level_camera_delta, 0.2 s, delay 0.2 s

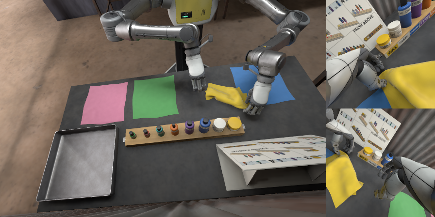R 102 637 490, 9 100 -1, 7 -2 -100, 44, tips 14 21 134, 25 81 135, 6 81 135, -12 81 131. L 329 727 398, -7 99 10, 19 -8 98, 32, tips 15 -27 134, 25 -74 135, 7 -75 136, -11 -75 131. Base. Camera 759, -11 86 49, 99 12 0

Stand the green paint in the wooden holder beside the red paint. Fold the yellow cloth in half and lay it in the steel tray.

R501500500500501500501t500500500i500500500m500500500r500500500 L501472504500499500501t500500500i500499500m500499500r500500500
